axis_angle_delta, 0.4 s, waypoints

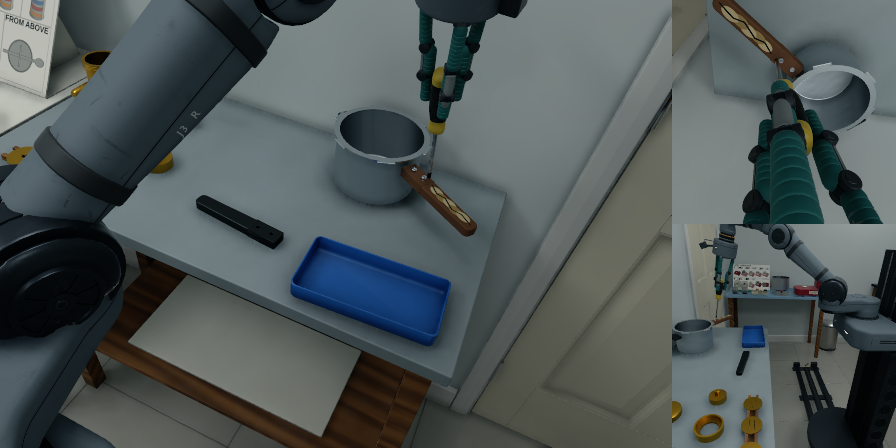R 688 -157 264, 22 -5 -97, -76 61 -21, 31. Base. Camera 66 -242 592, 68 23 -69, 41 -91 10

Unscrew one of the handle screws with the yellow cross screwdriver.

position: 0.0 0.0 0.1; rotation: 0.22 -0.05 -0.97 53.4; gripper: 0.0
